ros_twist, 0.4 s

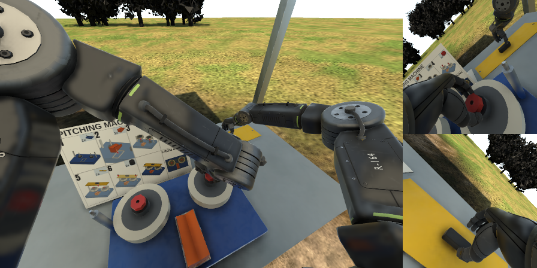R 666 -228 64, 0 0 -100, 95 32 0, 44, tips 13 11 104, 18 68 105, 4 68 105, -10 68 103, -23 70 91. L 364 -74 172, 0 0 -100, -94 -34 0, 37, tips 13 -14 104, 20 -62 105, 5 -64 105, -9 -34 55, -18 -32 50. Base. Camera 137 -13 543, 74 -10 -66, -13 -99 0

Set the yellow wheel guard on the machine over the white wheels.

right_twist: {linear: {x: 0.000, y: 0.000, z: 0.000}, angular: {x: 0.00, y: 0.00, z: 0.00}}
right_gripper: {position: 0.045}
right_thumb: {thumb_x: 0.000, thumb_y: 0.000, thumb_z: 0.000}
right_index: {index_x: 0.000, index_y: 0.000, index_z: 0.000}
right_middle: {middle_x: 0.000, middle_y: 0.000, middle_z: 0.000}
right_ring: {ring_x: 0.000, ring_y: 0.000, ring_z: 0.000}
right_little: {little_x: 0.000, little_y: 0.000, little_z: 0.000}
left_twist: {linear: {x: 0.000, y: 0.000, z: 0.000}, angular: {x: 0.00, y: 0.00, z: 0.00}}
left_gripper: {position: 0.015}
left_thumb: {thumb_x: 0.003, thumb_y: -0.040, thumb_z: -0.008}
left_index: {index_x: -0.002, index_y: 0.018, index_z: -0.003}
left_middle: {middle_x: 0.000, middle_y: 0.020, middle_z: -0.005}
left_ring: {ring_x: 0.000, ring_y: 0.000, ring_z: -0.004}
left_little: {little_x: 0.001, little_y: -0.001, little_z: -0.003}
cmd_vel: {linear: {x: 0.000, y: 0.000}, angular: {z: 0.000}}
